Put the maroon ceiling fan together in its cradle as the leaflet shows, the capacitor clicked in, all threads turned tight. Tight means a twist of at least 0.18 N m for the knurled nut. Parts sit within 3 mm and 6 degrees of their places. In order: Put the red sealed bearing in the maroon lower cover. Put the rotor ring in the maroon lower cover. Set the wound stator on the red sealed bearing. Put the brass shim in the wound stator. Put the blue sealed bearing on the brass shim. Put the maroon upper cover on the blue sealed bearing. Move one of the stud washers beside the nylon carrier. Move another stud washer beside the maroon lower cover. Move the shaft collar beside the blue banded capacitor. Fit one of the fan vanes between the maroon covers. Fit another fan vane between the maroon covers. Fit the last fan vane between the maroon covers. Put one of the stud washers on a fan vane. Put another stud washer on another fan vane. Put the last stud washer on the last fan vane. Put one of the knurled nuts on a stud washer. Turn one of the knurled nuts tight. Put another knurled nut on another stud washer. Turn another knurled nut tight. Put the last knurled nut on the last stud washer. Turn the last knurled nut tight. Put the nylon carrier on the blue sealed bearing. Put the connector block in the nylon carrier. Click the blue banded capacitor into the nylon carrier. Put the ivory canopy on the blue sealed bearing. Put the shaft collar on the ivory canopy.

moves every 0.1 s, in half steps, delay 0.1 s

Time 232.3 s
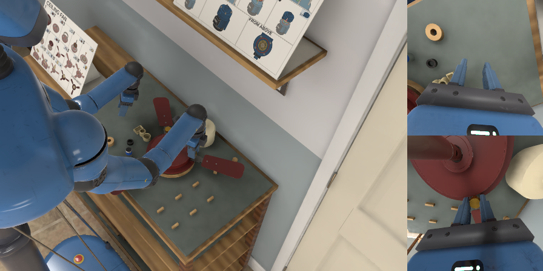C551 R512851507500600500561500580024e472786438 L434853560472596495484501599038e399794503

R500498500500602500500
R500498500500602500500
R500498500500602500500
R500498500500602500500
R500498500500596500510
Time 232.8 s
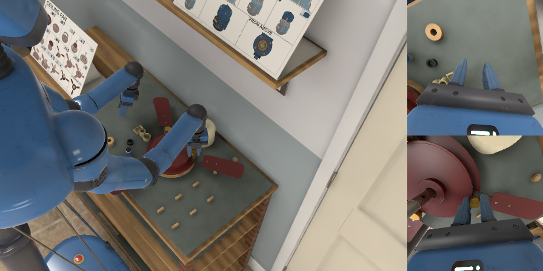C551 R512851507500600500600500494024e472786438 L434853560472596495484501599038e399794503

R500498500500560500509
hold
R499500498500504500500
R499500498
hold
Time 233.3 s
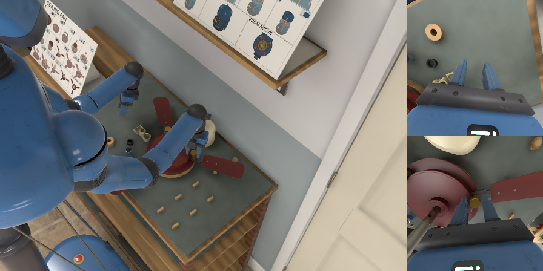C551 R512851507500600500595500468033e472786438 L434853560472596495484501599038e399794503

hold
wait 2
R500500500500452500500
R500500500500406500500
R500500500500392500500
R500498500500392500500
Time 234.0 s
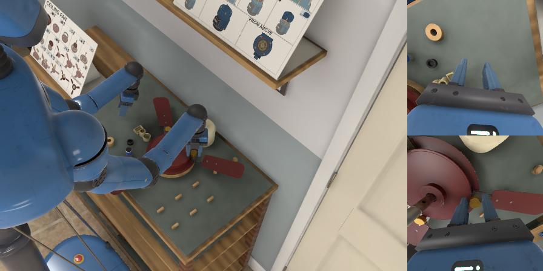C551 R512851507500600500597500523033e472786438 L434853560472596495484501599038e399794503

R500498500502390499500
R499500498502390499500
R499500498500390500500
R500500500500392500500
R498500501500392500500
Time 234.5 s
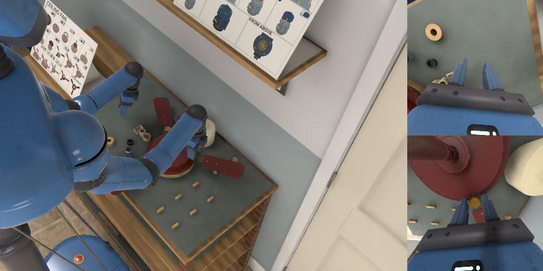C551 R512851507500600501529499596033e472786438 L434853560472596495484501599038e399794503

R499500498499390498500
R499498498499390498500
R500498500500392500500
R500500500498390501500
R500500500500390500500
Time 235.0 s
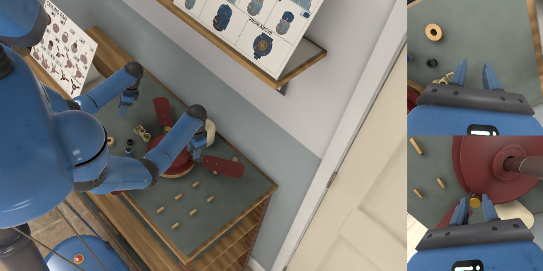C551 R512851506500600500431500573033e472786438 L434853560472596495484501599038e399794503

R498498501500392500500
R500498500500392500500
R500500500500390500500
R499500498500390500500
R499500498499390498500
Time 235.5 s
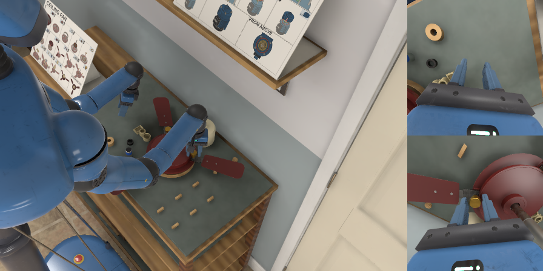C551 R512851506500600500403500477033e472786438 L434853560472596495484501599038e399794503

R500500500499392498500
R500498500500392500500
R500498500500390500500
R500500500500390500500
R500500500500392500500
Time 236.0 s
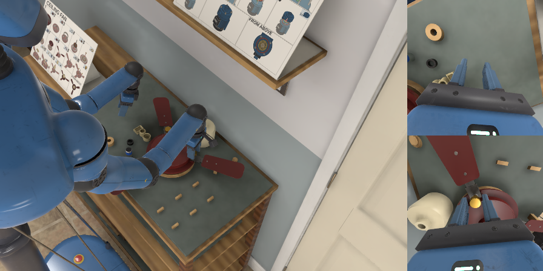C551 R512851506500600500471500404033e472786438 L434853560472596495484501599038e399794503

R500498500500392500500
R499498498500390500500
R499500498500390500500
R500500500500398500467
R500500500500438500500
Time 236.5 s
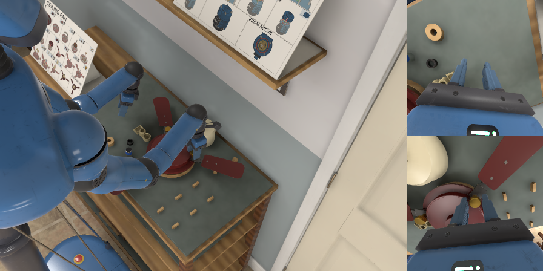C551 R512851506500600500567500425033e472786438 L434853560472596495484501599038e399794503

R500500500500480500500
hold
hold
hold
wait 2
R500500500500546500500
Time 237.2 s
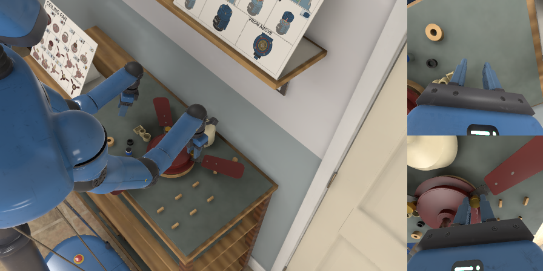C551 R512851506500600500573500432024e472786438 L434853560472596495484501599038e399794503

R500500500500592500500
R500500500500608500500
R500500500500610500500
R500500500500610500500
R500500500500608500500
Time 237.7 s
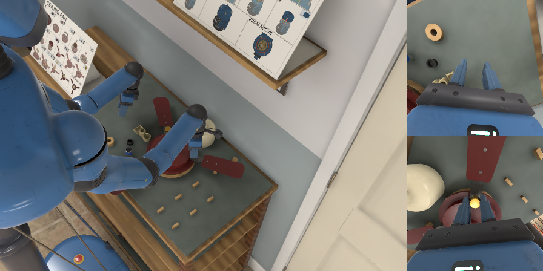C551 R512851506500600500484500401024e472786438 L434853560472596495484501599038e399794503

R500500500500608500500
R500500500500610500500
R500500500500610500500
R500500500500610500500
R500500500500610500500
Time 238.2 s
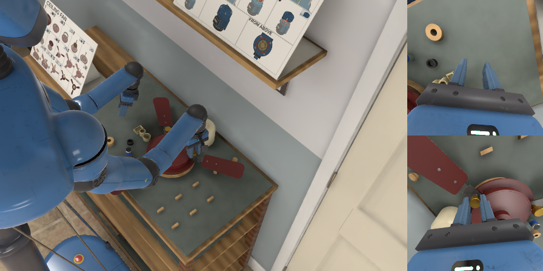C551 R512851506500600500407500464024e472786438 L434853560472596495484501599038e399794503

R500500500500608500500
R500500500500608500500
R500500500500610500500
R500500500500610500500
R500500500500610500500
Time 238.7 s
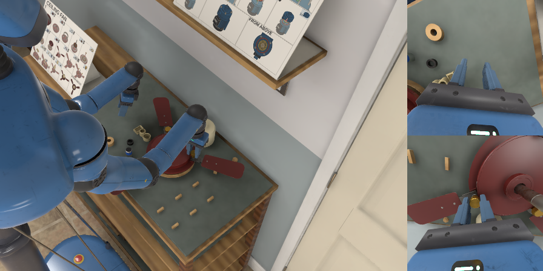C551 R512851506500600500422500562024e472786438 L434853560472596495484501599038e399794503

R500500500500610500500
R500500500500610500500
R500500500500610500500
R500500500500608500500
R500500500500608500500
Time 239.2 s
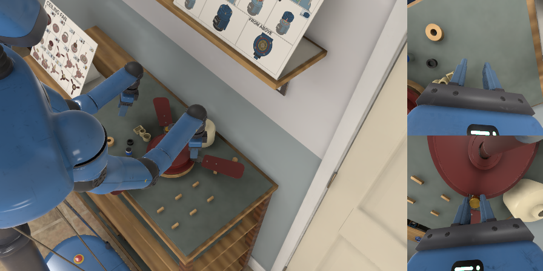C551 R512851506500600500515500599024e472786438 L434853560472596495484501599038e399794503

R500500500500610500500
R500500500500610500500
R500500500500610500500
R500500500500610500500
R500500500500608500500
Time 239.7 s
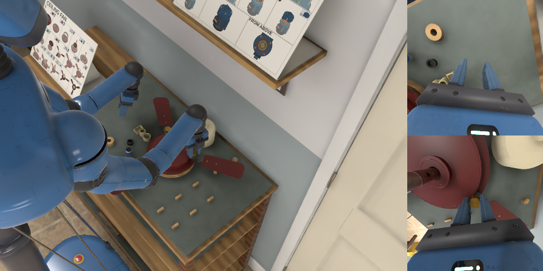C551 R512851506500600500593500536024e472786438 L434853560472596495484501599038e399794503

R500500500500608500500
R499500498500602500510
R499500498500564500508
R500500500500522500500
R500498500
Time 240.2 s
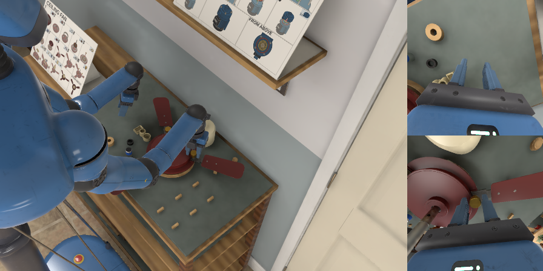C551 R512851506500600500595500468034e472786438 L434853560472596495484501599038e399794503

hold
hold
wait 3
R500500500500454500500
R500500500500408500500
R500500500500392500500
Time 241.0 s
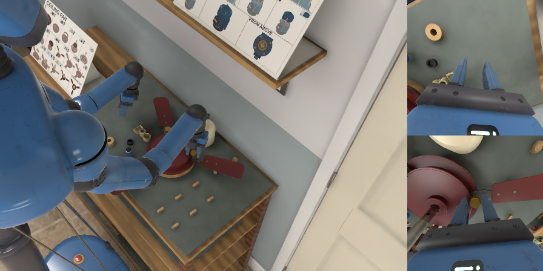C551 R512851506500600500600500492032e472786438 L434853560472596495484501599038e399794503

R499498498500390500500
R499498498500390500500
R500500500500390500500
R500500500500390500500
R500500500500392500500
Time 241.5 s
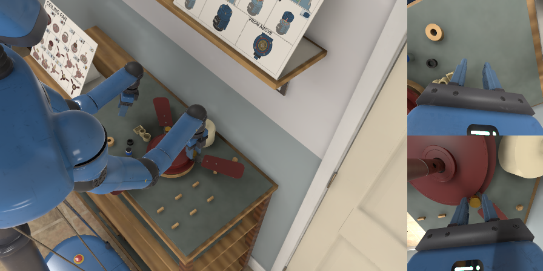C551 R512851506500600500557500582032e472786438 L434853560472596495484501599038e399794503

R500500500500392500500
R500498500500390500500
R500498500500390500500
R498500499500390500500
R498500499500390500500
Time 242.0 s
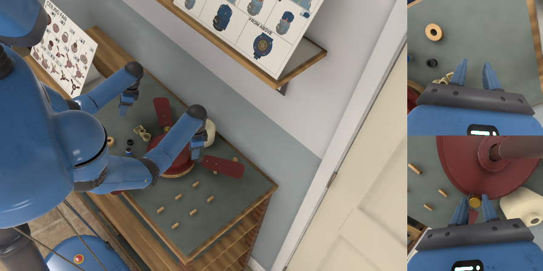C551 R512851506500600500457500591032e472786438 L434853560472596495484501599038e399794503

R500500500500390500500
R500500500500392500500
R500498500500392500500
R500498500499390498500
R500500500499390498500
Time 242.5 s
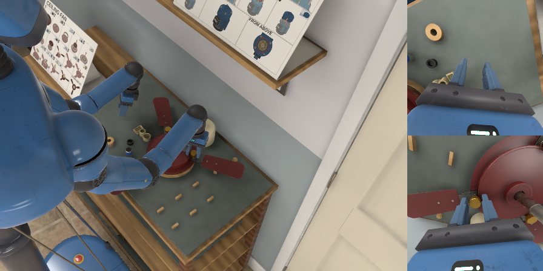C551 R512851506500600500400500509032e472786438 L434853560472596495484501599038e399794503

R499500498500392500500
R500498500500390500500
R500500500500390500500
R500500500500392500500
R500498500500392500500
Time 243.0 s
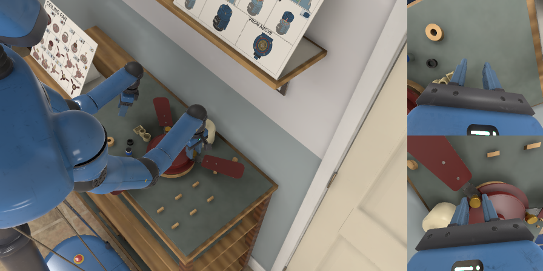C551 R512851506500600500443500418032e472786438 L434853560472596495484501599038e399794503

R500498500499390498500
R500500500499390498500
R499500498500390500500
R499500498500392500500
R500500500500398500467
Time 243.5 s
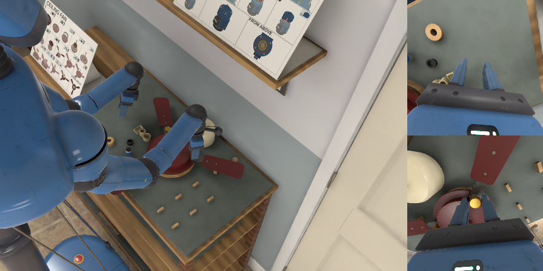C551 R512851506500600500542500409032e472786438 L434853560472596495484501599038e399794503

R500498500500436500500
R500498500
R500500500500498500500
hold
hold
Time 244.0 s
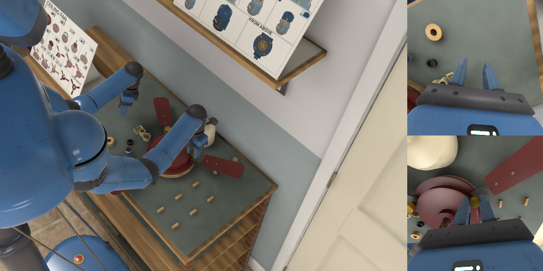C551 R512851506500600500573500432025e472786438 L434853560472596495484501599038e399794503

hold
hold
R500500500500546500500
R499500498500592500500
R500500500500608500500
R500500500500610500500
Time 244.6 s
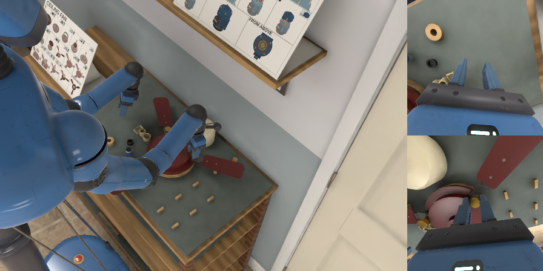C551 R512851506500600500527500404025e472786438 L434853560472596495484501599038e399794503

R500500500500610500500
R500500500500610500500
R500500500500610500500
R500500500500610500500
R500500500500608500500
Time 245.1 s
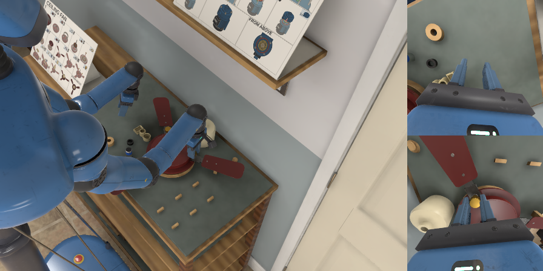C551 R512851506500600500430500429025e472786438 L434853560472596495484501599038e399794503

R500500500502608499500
R500500500502610499500
R500500500500610500500
R500500500500610500500
R500500500500610500500
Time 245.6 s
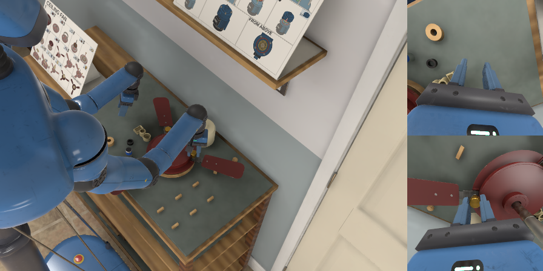C551 R512851506500600500403500525025e472786438 L434853560472596495484501599038e399794503

R500500500500610500500
R500500500500610500500
R500500500500608500500
R500500500500608500500
R500500500500610500500
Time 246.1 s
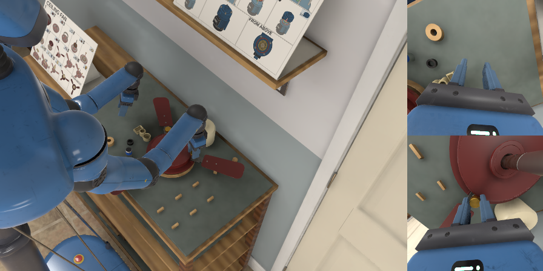C551 R512851506500600500473500596025e472786438 L434853560472596495484501599038e399794503

R500500500500610500500
R500500500500610500500
R500500500500608500500
R500500500500608500500
R500500500500610500500
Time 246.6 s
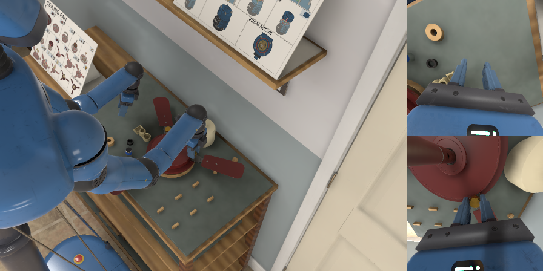C551 R512851506500600500577500564025e472786438 L434853560472596495484501599038e399794503

R500500500500610500500
R500500500500610500500
R500500500500610500500
R500500500500602500510
R500500500500562500508
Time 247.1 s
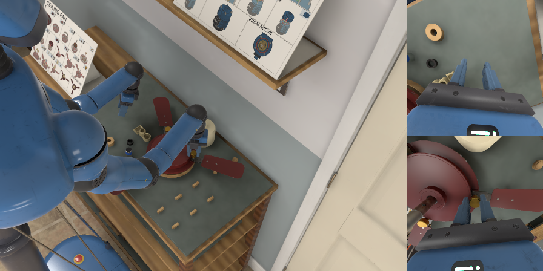C551 R512851506500600500597500477025e472786438 L434853560472596495484501599038e399794503

R500500500500522500500
hold
hold
hold
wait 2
R499500498500452500500
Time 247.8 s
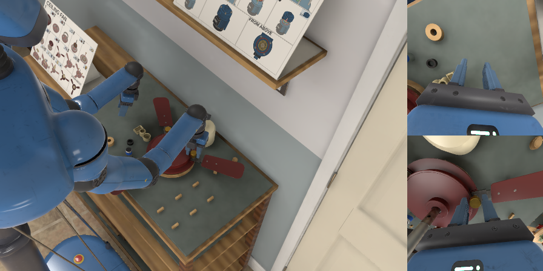C551 R512851507500600500595500468033e472786438 L434853560472596495484501599038e399794503

R499500498500406500500
R500500500500392500500
R500498500500392500500
R500498500500390500500
R500500500500390500500
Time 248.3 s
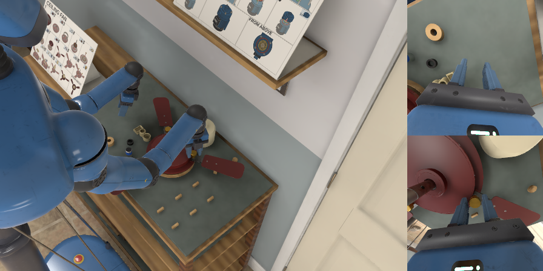C551 R512851506500600500585500552033e472786438 L434853560472596495484501599038e399794503

R500500500500392500500
R499500498500392500500
R499500498500390500500
R500500500500390500500
R500498500500392500500
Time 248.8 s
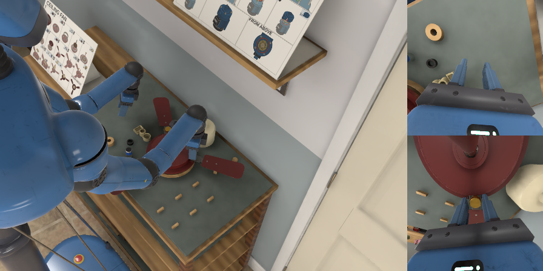C551 R512851506500600500498500600033e472786438 L434853560472596495484501599038e399794503

R498498501500392500500
R498500501500390500500
R500500500500390500500
R500498500500390500500
R499498498500392500500
